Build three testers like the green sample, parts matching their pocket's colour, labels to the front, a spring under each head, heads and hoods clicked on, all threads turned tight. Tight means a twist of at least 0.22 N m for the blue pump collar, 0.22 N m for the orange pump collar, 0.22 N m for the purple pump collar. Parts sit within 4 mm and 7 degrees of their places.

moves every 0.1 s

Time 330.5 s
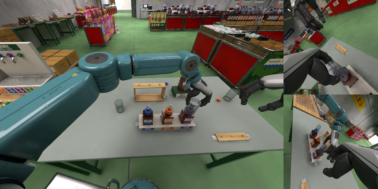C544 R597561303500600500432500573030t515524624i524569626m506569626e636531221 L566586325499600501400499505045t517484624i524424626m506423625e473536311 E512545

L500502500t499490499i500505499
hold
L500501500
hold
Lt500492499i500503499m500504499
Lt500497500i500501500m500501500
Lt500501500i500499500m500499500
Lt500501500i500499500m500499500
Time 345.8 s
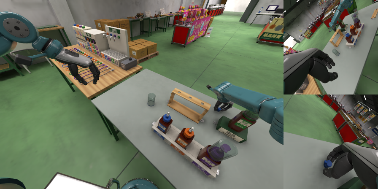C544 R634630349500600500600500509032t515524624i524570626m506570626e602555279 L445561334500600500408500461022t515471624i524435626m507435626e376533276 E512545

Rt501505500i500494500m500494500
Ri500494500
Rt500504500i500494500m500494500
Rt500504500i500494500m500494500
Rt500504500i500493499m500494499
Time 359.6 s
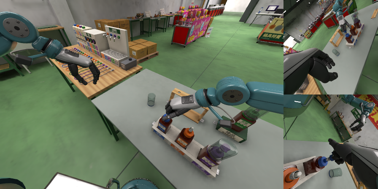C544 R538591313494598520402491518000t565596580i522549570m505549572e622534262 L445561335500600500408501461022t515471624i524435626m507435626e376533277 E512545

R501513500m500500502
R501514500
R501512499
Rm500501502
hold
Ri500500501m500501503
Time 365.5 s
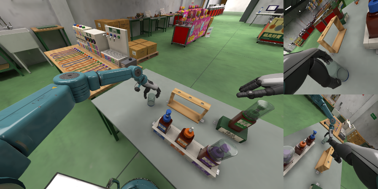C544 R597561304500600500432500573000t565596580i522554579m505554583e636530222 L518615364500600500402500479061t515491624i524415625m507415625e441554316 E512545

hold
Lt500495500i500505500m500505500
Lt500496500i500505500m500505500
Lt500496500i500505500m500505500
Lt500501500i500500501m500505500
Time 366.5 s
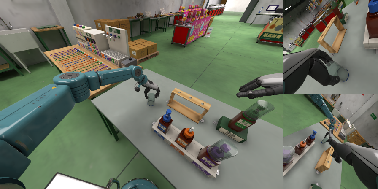C544 R597561304500600500432500573000t565596580i522554579m505554583e636530222 L518615364500600500402500479046t515483624i524423625m506423625e441554316 E512545

L500488500t501490499
L500482500
L500480500
L500487500
L500495500
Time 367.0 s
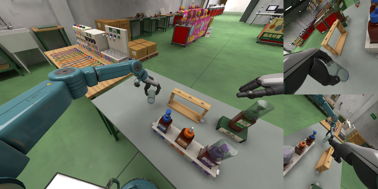C544 R597561304500600500432500573000t565596580i522554579m505554583e636530222 L518607364500600500402500479045t515484624i524424626m506423625e440550317 E512545

hold
hold
L501489498
L502476494500502500500
L504464486500503500500e493477502
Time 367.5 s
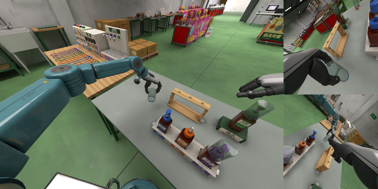C544 R597561304500600500432500573000t565596580i522554579m505554583e636530222 L519600362500600500402500481045t515484624i524424626m506423625e439547317 E512545

L506457478499504501500
L508455472499504501500
L509457468499504500500
L509459465499504500500
L510461462499504500500e496475498
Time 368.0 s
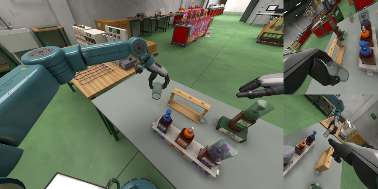C544 R597561304500600500432500573000t565596580i522554579m505554583e636530222 L524577346499600499401499488045t515484624i524424626m506423625e435534317 E512545

L511463460499504500500e498474497
L512466459500504500500
L513469457499505500500
L513474455499505501500
L512484458499504501500
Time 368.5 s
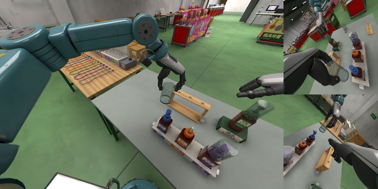C544 R597561304500600500432500573000t565596580i522554579m505554583e636530222 L530561322499600499400499496045t515484624i524424626m506423625e436522315 E512545

L510494464499503500500e505490498
L506507476e504495499
L503514487500502500500
L501512495
hold
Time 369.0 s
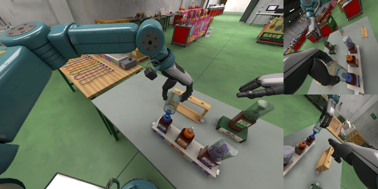C544 R597561304500600500432500573000t565596580i522554579m505554583e636530222 L533564313498600499400498499045t515484624i524424626m506423625e437520315 E512545

hold
hold
L500503501499500499500
L501507502
L500508501500500499500
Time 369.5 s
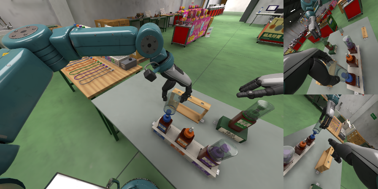C544 R597561304500600500432500573000t565596580i522554579m505554583e636530222 L533566314499600498400499499045t515484624i524424626m506423625e437522315 E512545

L500508500
L500512500
L500517500
R500500500 L500521500
L500524500
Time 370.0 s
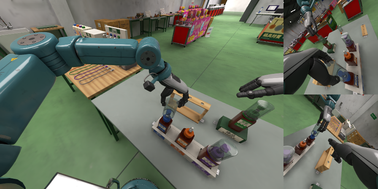C544 R597561304500600500432500573000t565596580i522554579m505554583e636530222 L533575314500600498400500499045t515484624i524424626m506423625e437526316 E512545

L500525500
L500524500
L500521500e501507501
L500517500
L500511500
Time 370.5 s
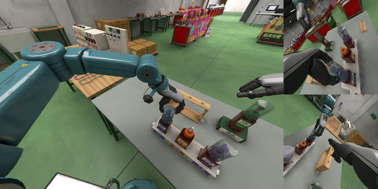C544 R597561304500600500432500573000t565596580i522554579m505554583e636530222 L533586314500600498400500499045t515484624i524424626m506423625e437531317 E512545

L500506500
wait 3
L500500500t500495500i500503500m500502500
Lt500499500i500501500m500501500
Lt500501500i500499500m500499500
Lt500501500i500498500m500498500
Lt500502500i500497500m500497500
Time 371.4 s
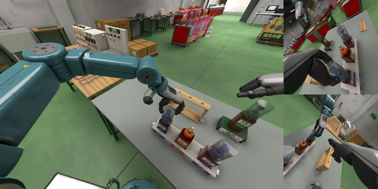C544 R597561304500600500432500573000t565596580i522554579m505554583e636530222 L533587314500600498400500499049t515486625i524422626m506422625e437532317 E512545

Lt500503500i500497500m500497500
Lt500505500i500495500m500496500
Lt500503500
hold
Lm500499500
L500497500
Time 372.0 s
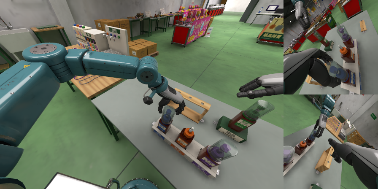C544 R597561304500600500432500573000t565596580i522554579m505554583e636530222 L533587314500600498400500499058t515490625i524417626m507417625e437532317 E512545

L500493500
L500488500
L500483500501500500500
L500482500
L500486499501500500500
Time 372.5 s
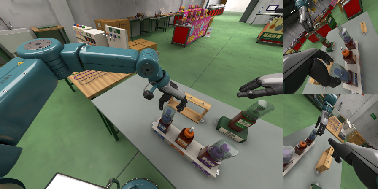C544 R597561304500600500432500573000t565596580i522554579m505554583e636530222 L533580314500600499400500499058t515490625i524417626m507417625e437529316 E512545

L500492500
hold
hold
L500500500
Lt500495500i500504500m500506500
Lt500489500i500510500m500511500
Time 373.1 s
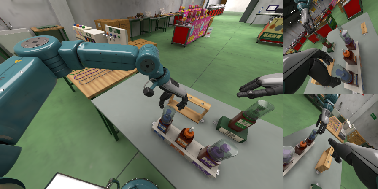C544 R597561304500600500432500573000t565596580i522554579m505554583e636530222 L533578314500600500400500499053t515488625i524419626m507420625e437528316 E512545

Lt500488500i500511500m500512500
Lt500489500i500512500m500512500
Lt500491500i500507500m500505500
Lt500496500i500507500m500505500
Lt500496500
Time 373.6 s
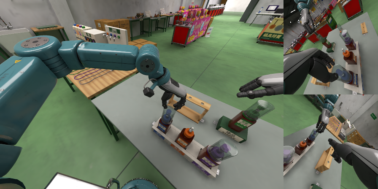C544 R597561304500600500432500573000t565596580i522554579m505554583e636530222 L533578314500600500400500499026t515474625i524433626m507433625e437528316 E512545

Lt500497499i500504499m500503499
L500502500t500498500i500501500m500501500
L500506500
L500509500i500499500
L500508500
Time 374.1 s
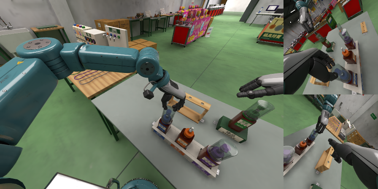C544 R597561304500600500432500573000t565596580i522554579m505554583e636530222 L533580314500600500400500499022t515472625i524435626m507435625e437529316 E512545

L500506500
L500508500
L500510500
L499512500
L499514500t500499499
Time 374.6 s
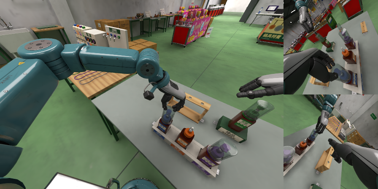C544 R597561304500600500432500573000t565596580i522554579m505554583e636530223 L533581314500600500400500499023t515473625i524435625m506436625e437529317 E512545

L499516501m500499500
L499516501
Lt500498500
Lm500501500
Lt501494499i500503499m500503499
Lt501490498i499504499m500505498
L499510500500500500500m500504499e499501500
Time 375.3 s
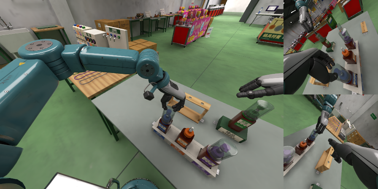C544 R597561304500600500432500573000t565596580i522554579m505554583e636530223 L533581314500600500400500499022t515473624i524435625m506438624e437530317 E512545

L499499500i499505499e498495499
L496490502
L490482503500498499500t500505502i501497501m500495502
L478479505500496500500
L464479509500495500500
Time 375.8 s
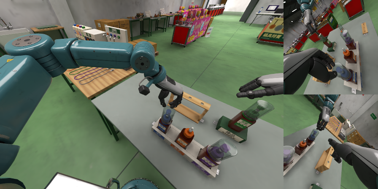C544 R597561304500600500432500573000t565596580i522554579m505554583e636530222 L528575315500600500400500496018t516469624i524436625m506436625e431526315 E512545

L458482512500495500500
L473490507500497500500
L492498502
hold
L499500500500500500500
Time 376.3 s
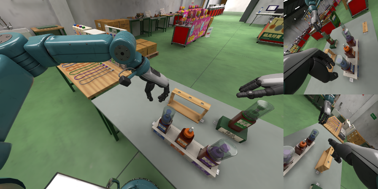C544 R597561304500600500432500573000t565596580i522554579m505554583e636530222 L517570318500600500400500492022t515472624i524435625m506435626e420525313 E512545

L490497502500499500500
L481495505500497500500
L469493508500496500500
L459491511500495500500
L453490513500494500500
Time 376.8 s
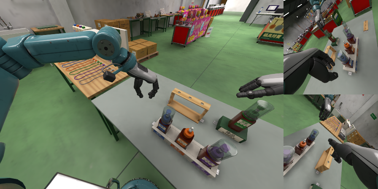C544 R597561304500600500432500573000t565596580i522554579m505554583e636530222 L504567321501600500401501486022t515472624i524435625m506435626e408526308 E512545

L452490513500494501500e462500477
L452490512499494501500e464501475
L452490513499494501500e467505475
L451492513500494501500e470505474
L451492513500494500500e472505473
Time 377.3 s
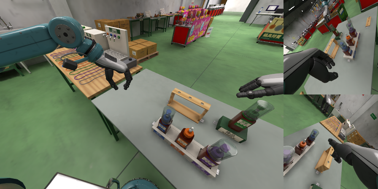C544 R597561304500600500432500573000t565596580i522554579m505554583e636530222 L477562328500600500403500475022t515472624i524435625m506435626e390528294 E512545

L451492513500494500500
L451494513500494501500
L453497513500494501500
L456500512500494501500
L466504509500495501500
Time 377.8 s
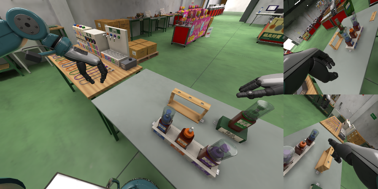C544 R597561304500600500432500573000t565596580i522554579m505554583e636530222 L452559335501600500407501464022t515472624i524435625m506435626e379532281 E512545

L478507506500497501500
L489506503
hold
hold
hold
B498498500
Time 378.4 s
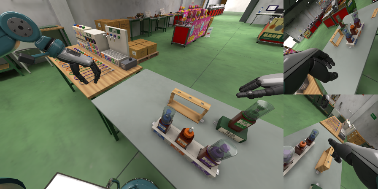C544 R597561304500600500432500573000t565596580i522554579m505554583e636530222 L445562336500600500408500461022t515472624i524435625m506435626e377533278 E512545

B493489500
B486477501
L503498498500499500500 B480465501
B474457501
L501500500500500500500 B471452501
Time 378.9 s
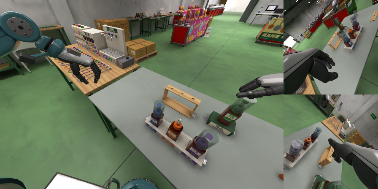C544 R597562304500600500432500573000t565596580i522554579m505554583e636530222 L445561336500600500408500461022t515472624i524435625m506435626e377533278 E512545

B471451501
B472454501
B476460501
B482469501
B489481501
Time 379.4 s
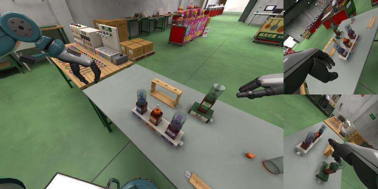C544 R597562304500600500432500573000t565596580i522554579m505554583e635530223 L445561336500600500408500461022t515472624i524435625m506435626e377533279 E512545

hold
hold
L498501501
hold
hold
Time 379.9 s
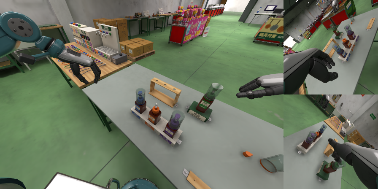C544 R597561304500600500432500573000t565596580i522554579m505554583e636530222 L445562336500600500408500461022t515472624i524435625m506435626e377533278 E512545

hold
hold
Rt500499500i500500501
Rt508489507i499499514m500501504
Rt511460526i499509535m500507520
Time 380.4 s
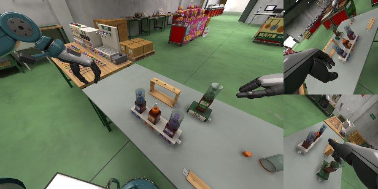C544 R597562304500600500432500573000t566594581i522554583m505554584e636530222 L445562336500600500408500461022t515472624i524435625m506435626e377533278 E512545

Rt492429540i500533543m500525536
Rt453411537i502548529m501542536
Rt447429520i503542509m501541520
Rt456457503
Rm501514500
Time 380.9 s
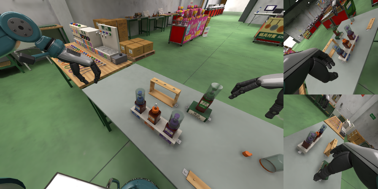C544 R597562304500600500432500573085t530499626i523602625m506597625e636530222 L445562336500600500408500461022t515472624i524435625m506435626e377533278 E512545

Rt490493498
Rt496497499
hold
hold
hold
R504507497500493500500t500504501i500491501m500495500
